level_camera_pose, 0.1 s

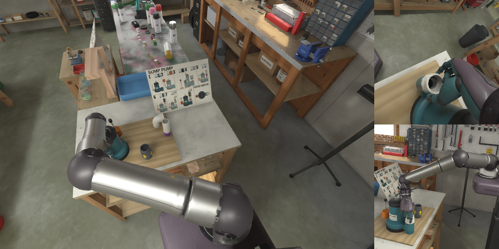R -404 793 382, 17 98 13, -64 22 -74, 37, tips 15 11 124, 15 83 125, 6 43 73, -10 40 63, -21 39 58. Base. Camera 1765, 0 79 61, 100 0 0
R399698345517598513436522426037t500500500i500500500m500500500r500500500l500500500 B500500500

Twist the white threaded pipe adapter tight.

R399698345507597521491522403037m500500501r500500501l500500501
